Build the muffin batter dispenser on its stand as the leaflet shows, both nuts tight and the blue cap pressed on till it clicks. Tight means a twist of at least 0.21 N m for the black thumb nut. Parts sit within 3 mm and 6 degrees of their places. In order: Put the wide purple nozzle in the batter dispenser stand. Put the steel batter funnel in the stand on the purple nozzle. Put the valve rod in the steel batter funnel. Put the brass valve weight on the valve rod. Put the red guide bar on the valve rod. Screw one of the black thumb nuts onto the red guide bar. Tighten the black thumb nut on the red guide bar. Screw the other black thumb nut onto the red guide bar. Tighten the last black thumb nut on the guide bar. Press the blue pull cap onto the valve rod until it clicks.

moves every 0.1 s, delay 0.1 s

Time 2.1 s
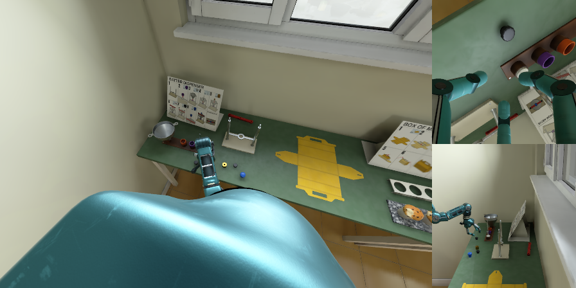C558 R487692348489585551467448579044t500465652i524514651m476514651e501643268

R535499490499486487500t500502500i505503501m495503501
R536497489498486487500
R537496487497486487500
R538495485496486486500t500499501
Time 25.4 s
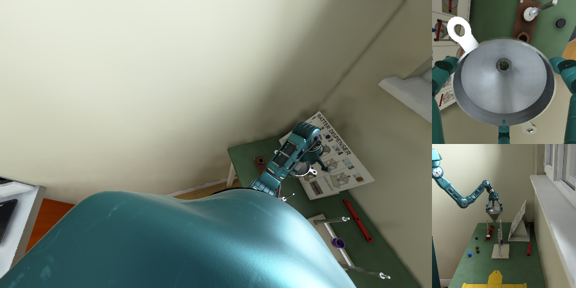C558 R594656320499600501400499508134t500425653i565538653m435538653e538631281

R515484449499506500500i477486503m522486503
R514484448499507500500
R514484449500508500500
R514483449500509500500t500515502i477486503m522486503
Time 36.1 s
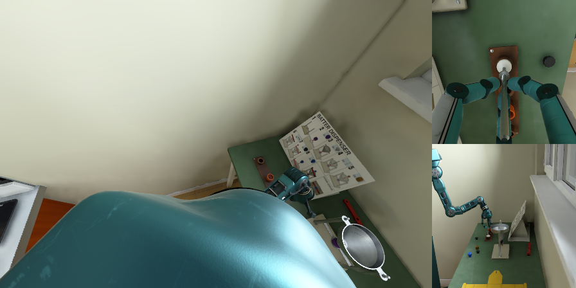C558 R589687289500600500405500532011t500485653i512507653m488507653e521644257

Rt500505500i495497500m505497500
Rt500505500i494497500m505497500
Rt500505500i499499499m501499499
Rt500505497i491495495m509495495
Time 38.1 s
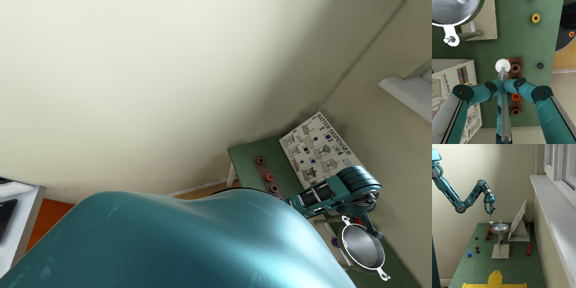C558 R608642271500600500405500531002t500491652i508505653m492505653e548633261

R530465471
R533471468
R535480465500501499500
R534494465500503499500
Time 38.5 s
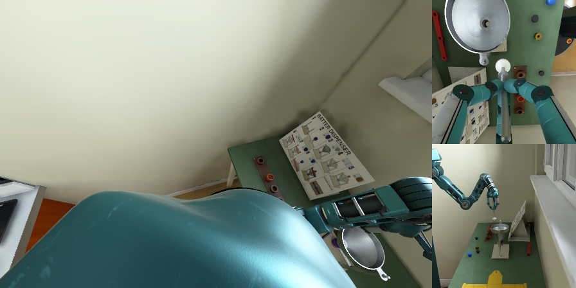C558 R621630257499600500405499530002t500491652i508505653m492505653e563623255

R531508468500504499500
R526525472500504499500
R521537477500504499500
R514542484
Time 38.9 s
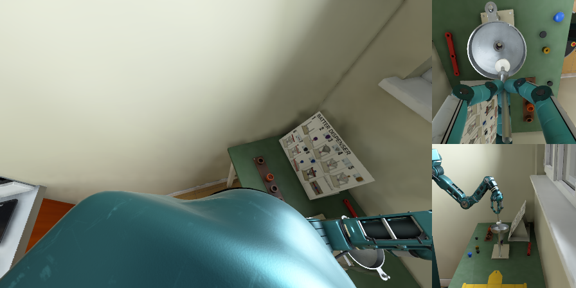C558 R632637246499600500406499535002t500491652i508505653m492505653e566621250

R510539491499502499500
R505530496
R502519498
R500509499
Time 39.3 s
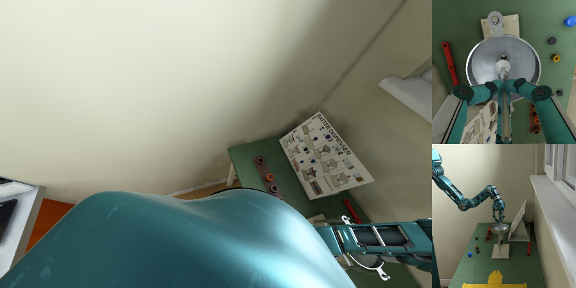C558 R636652242499600500407500537002t500491652i508505653m492505653e562625247

hold
hold
hold
R500505501501500501500
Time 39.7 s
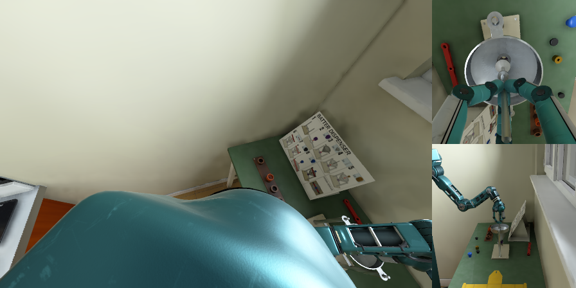C558 R636653241500600500407500537002t500491652i508505653m492505653e561626247

R500511500502500502500
R500516500502500502500
R500519500
R499518500
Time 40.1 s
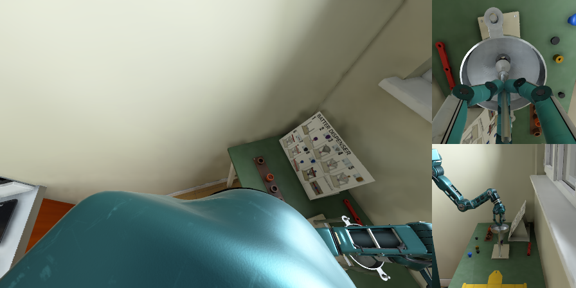C558 R636658242498600502407497537002t500491652i508505653m492505653e561626246

R499515500t500513493i480490486m520489486
R500511500i479490486m520489486
R500509500i480490486m520489486
R500505500i480490486m520489486
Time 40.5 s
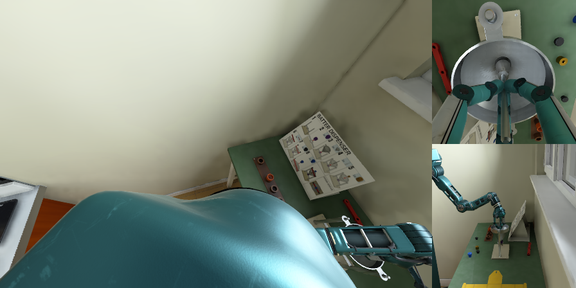C558 R636664242498600502407497537002t500491652i508504653m492505653e559627246

Ri480490486m520489486
Ri480490486m520489486
R499500500i480490486m520489486
Ri480490486m520489486
Ri480490486m520489486
Rt500507497i489495494m511494494
Rt500499500i499500500m501500500
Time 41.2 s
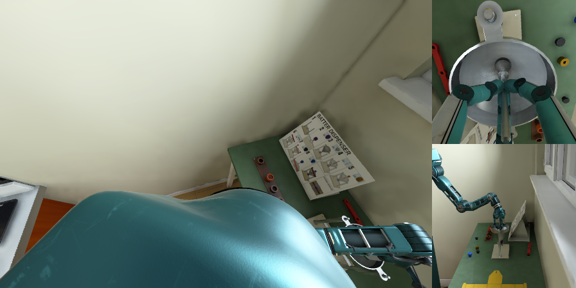C558 R636665242498600502407497537002t500491652i508505653m491505653e558628246

R500499500i501500500m499500500
R500499500t500499500i501501500m499501500
R500497500t500498499i501501499m499501499
R500493500499500498500t500497499i502501499m498501499
R500484500t500491500i508505499m492504499
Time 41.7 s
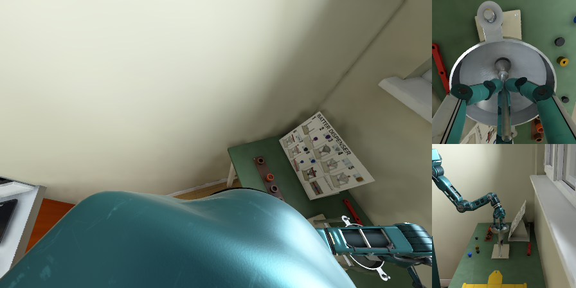C558 R636664242498600502407497537007t500488652i510506653m489506653e558628246

R499474501499500499500t500487501i512507500m489507500
R500466500t500485501i514508500m487508500
R500464500t500491500
R496468498500501500500
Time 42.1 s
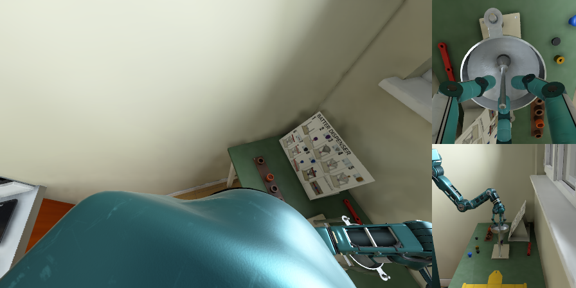C558 R636652242500600500407500537035t500473653i522513652m478513652e562625246

R489475495t500499500
R477483489500503501500
R463489485500504501500
R454500484500505500500
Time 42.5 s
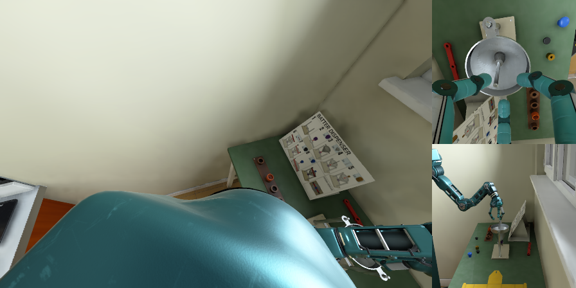C558 R631643239500600500408500540042t500471652i525515652m475515652e562625245

R450512487500507500500
R453525492500507501500
R458535499500506501500
R465542504500505501500
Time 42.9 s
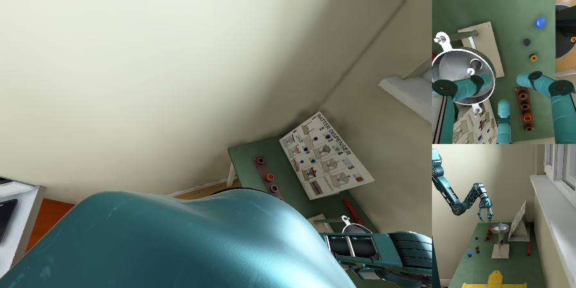C558 R612647234501600501412501547042t500471652i526515652m474515652e548635244

R470545508500503501500
R472547510500502501500
R472548510
R473548509500502500500
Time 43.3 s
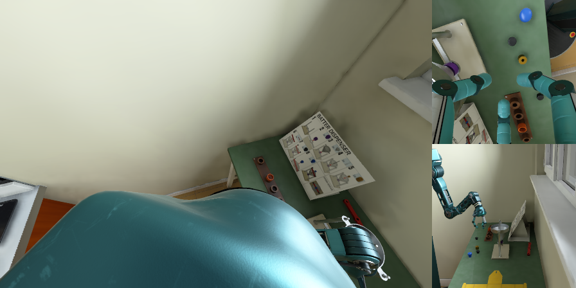C558 R598666237500600501415500552042t500471652i526515652m474515652e527643245

R473548508
R477545507500502500500
R483542505500502500500
R490534503500502500500
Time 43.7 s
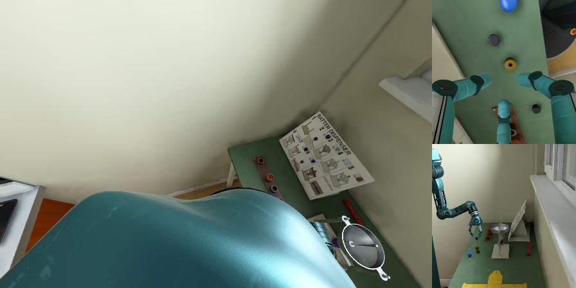C558 R586688241500600501416499555042t500471652i526515652m474515652e507646245

R495523501
R499512500
hold
R500501500
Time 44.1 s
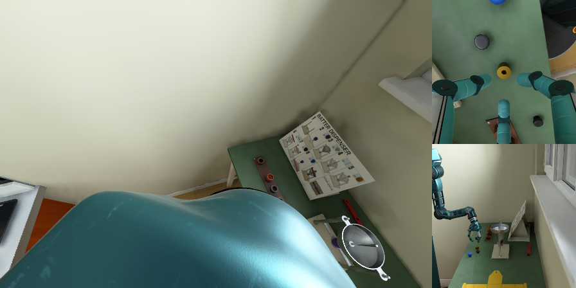C558 R584697241499600501417499556042t500471652i526515652m474515652e504646245

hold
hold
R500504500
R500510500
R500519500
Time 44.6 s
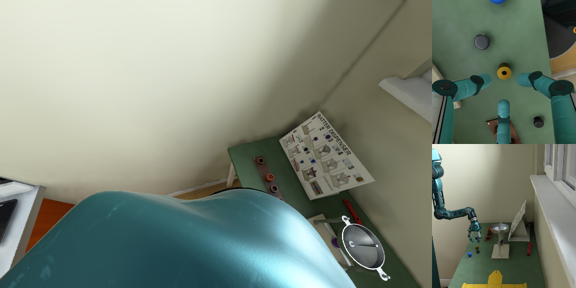C558 R584698241500600501417499556042t500471652i526515652m474515652e504646245

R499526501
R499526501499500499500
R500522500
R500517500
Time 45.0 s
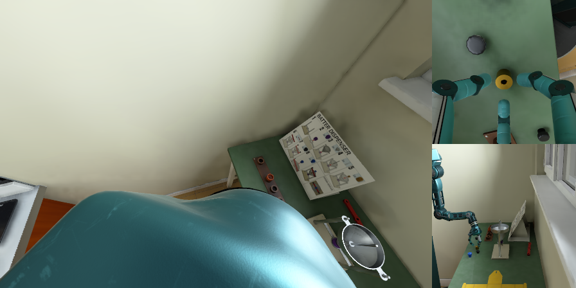C558 R584708241500600500417500556042t500471652i526515652m474515652e504646245

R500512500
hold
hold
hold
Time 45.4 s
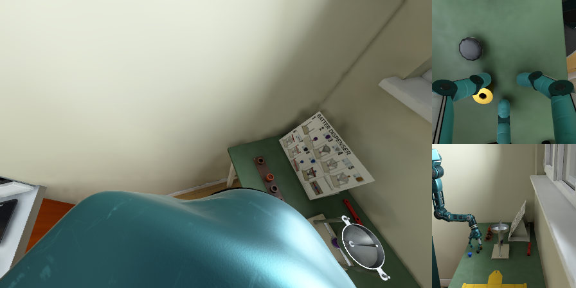C558 R584712241500600500417500556042t500471653i526515652m474515652e504646245

hold
R500496500
R500490500
R501483500500501500500
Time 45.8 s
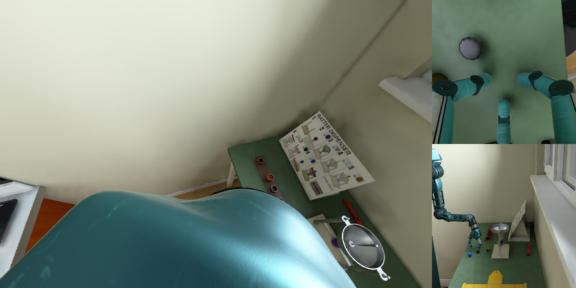C558 R584712241500600500417500556042t500471653i526515652m474515652e504646245

R504478500500503500500
R514475499500507500500
R525476499500510501500
R531481499500511501500
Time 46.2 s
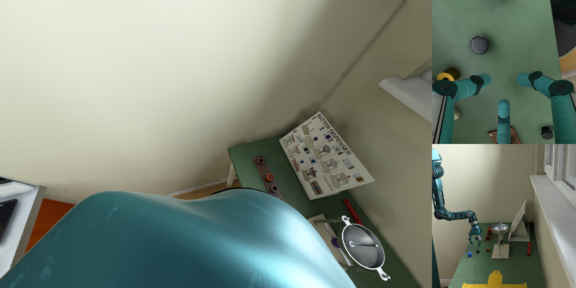C558 R586703241501600500420501560042t500471653i526515652m474515652e506646245

R531488500500510500500
R524493500500508500500
R514496500500505500500
R506498500
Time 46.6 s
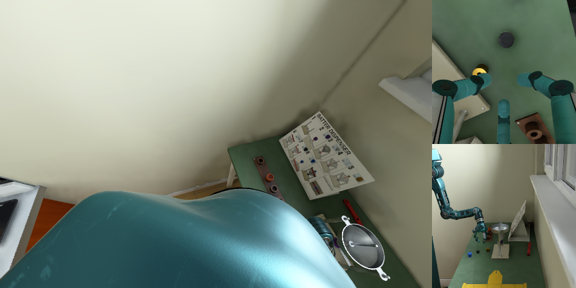C558 R598697241500600500429500571042t500471653i526515652m474515652e520645246

hold
hold
hold
R497497499500501500500t500497500i502501500m498501500
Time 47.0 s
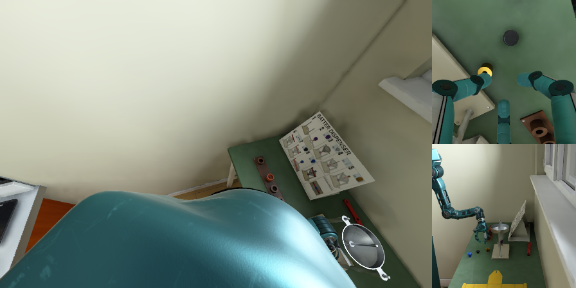C558 R600697241500600500431500572042t500471653i526515652m474515652e522645247

R494491497t500491500i507504500m493504500
R490483495500501500500t500486500i512507500m488507500
R489477495500502500500t500484500i515509500m485509500
R495477501t500483500i516509500m484509500
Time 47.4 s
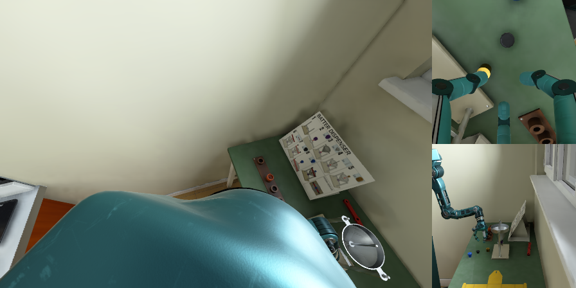C558 R597692239500600500432500573062t500460653i534519652m466519652e519645246

R503482507t500482500i516509500m484509500
R511493512500499501500t500483500i515509500m485509500
R515506513500498501500
R513520511
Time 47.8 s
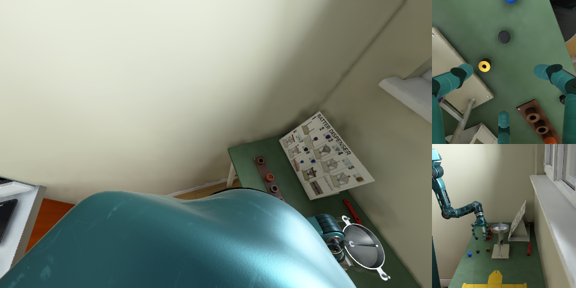C558 R599686243500600500432500573105t500438653i552530653m448530653e524644247

R510527508500498500500
R505523504
R501515501
R500507500
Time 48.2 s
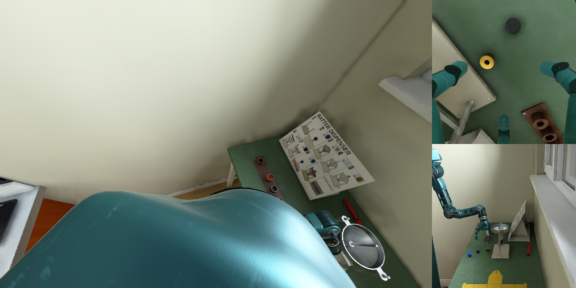C558 R602695245499600500430500572112t500435653i555532653m445532653e525644248

hold
R500500500
hold
R500501500
R500506500
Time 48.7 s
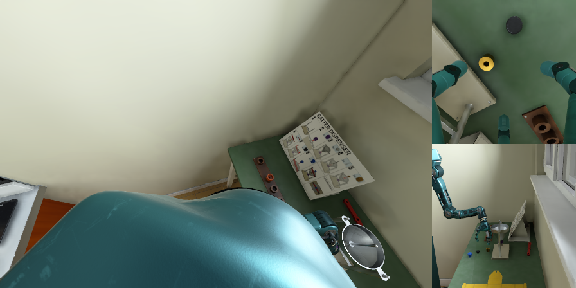C558 R602697245500600500430500572112t500435653i556532653m445532653e525644248

R500512500
R500520500
R500526500
R500526500
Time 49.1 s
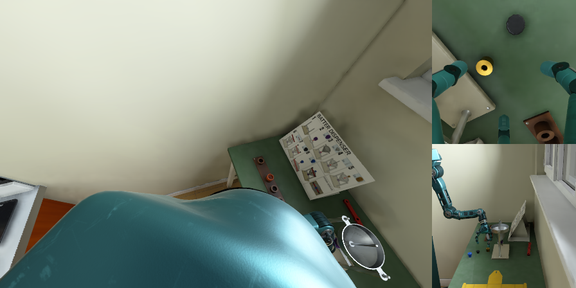C558 R602704245500600500430500572112t500435653i556532653m445532653e525644248

R500523500
R499519501
R497515504
R493509508
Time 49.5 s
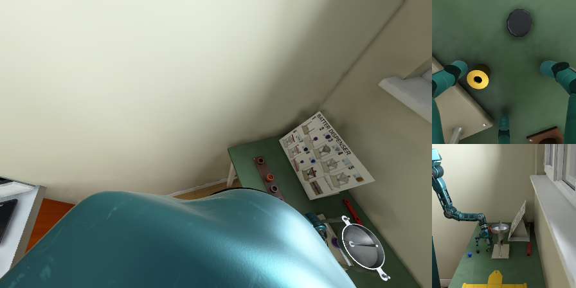C558 R602713246499600500430500572112t500435653i556532653m445532653e526644248

R489503510
R487501512
R488501512
R489501511m499501500
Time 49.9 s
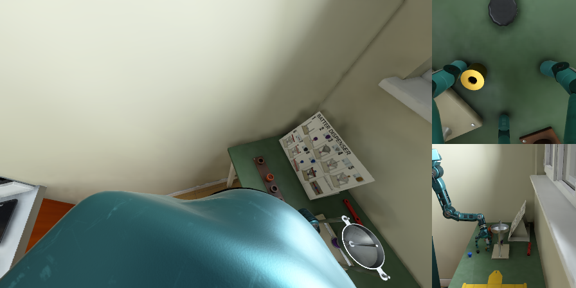C558 R598714250500600500430500572112t500435653i556532653m445532653e523644249

R491501509
R494501505i501500500
hold
hold
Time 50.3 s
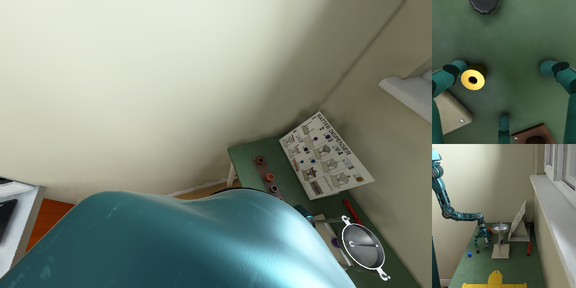C558 R595714253500600500430500572113t500435653i556532653m444532652e520645249

hold
R502499498t500506500i495497500m505497500
R504498495t500512500i491495500m510494500
R507496493i490494500m510494500
R508495492t500504500i490494500m510494500
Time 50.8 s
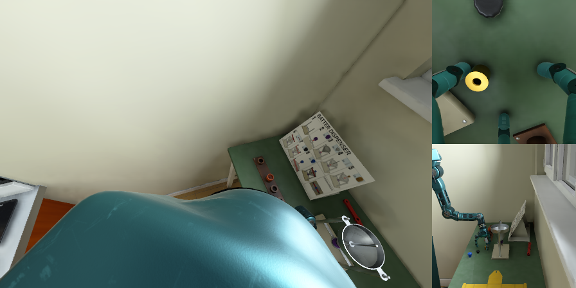C558 R596714252500600500430500572099t500443653i550529653m450529652e521645249

R508495492t500492500i490494500m510494500
R507496492i490494500m510494500
R507495492i490494500m510494500
R508495493i490494500m510494500
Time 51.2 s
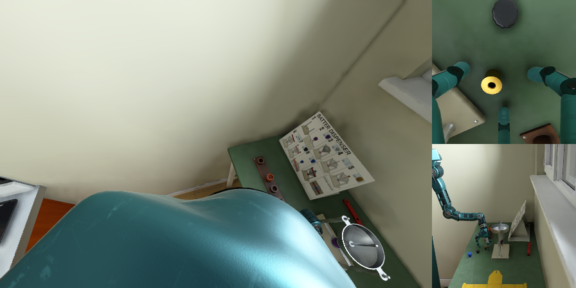C558 R600712248500600500430500572082t500437653i537521653m463521653e524644248

R507495493i489494500m510494500
R506497493t500506500i498499500m501499500
R504498496t500513500i494496498m506496498
Rt500508500i497498500m504498500
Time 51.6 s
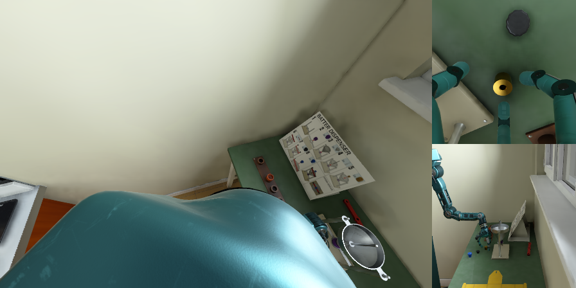C558 R602710245500600500430500572070t500440653i530517653m470517653e525644248

Rt500509499i496498500
Rt500510500m502499501
Rt500512500
Rt500512500
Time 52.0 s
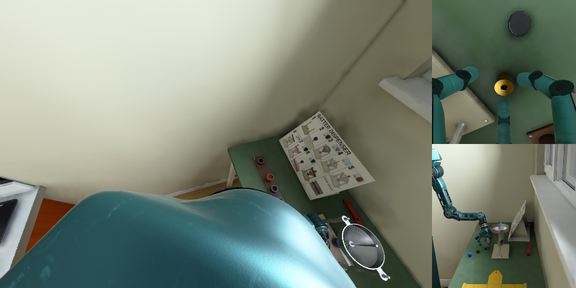C558 R603710245500600500430500572053t500455653i526515652m474515653e526644248

Rt500512500
Rt500509500m501499500
Rt500505498i492495497m508495497
Rt500502500i499500500m501500500
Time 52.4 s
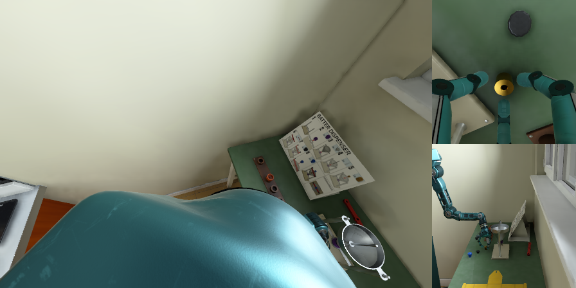C558 R603710245500600500430500572042t500467652i524514652m476514652e526644248

R499501500t500502500i499499500m502499500
R499504499501500500500t500508499i495497498m506497498
R500506499t500501501i503501501m497502501
R500506500t500501501
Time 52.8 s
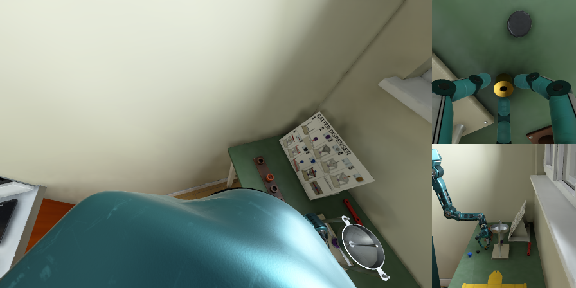C558 R602711245500600501430499572033t500472652i521512651m480511651e526644248

R500504500t500498501
hold
R500500500
hold
Rt500501500i499500500m501499500
Rt500506500i496497500m505497500
hold
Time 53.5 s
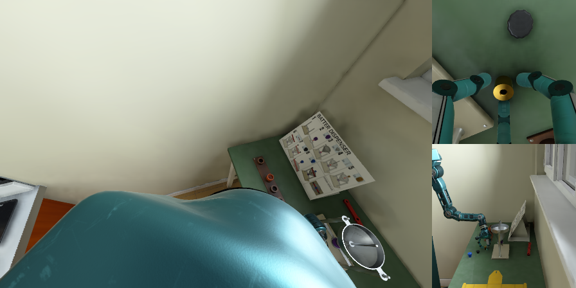C558 R602713245500600501430499572041t500471653i525514652m475514653e526644248

Rt500506500i496497500m505497500
Rt500506500i496497500m505497500
Rt500505500i496497500m505497500
Rt500505500i496497500m505497500
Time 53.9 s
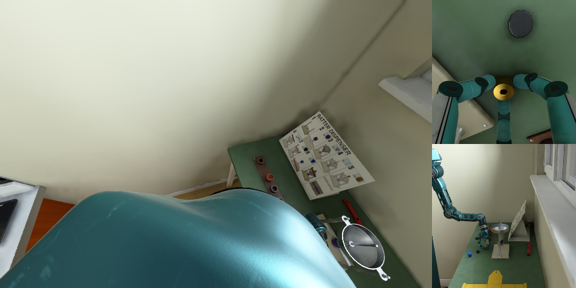C558 R602712245500600501430499572029t500478653i520512653m480511653e526644248

Rt500500499i495497500m501500500
Rt500505497i494497497m507496496
Rt500511495i488493493m514492492
Rt500512495i487492492m516491491
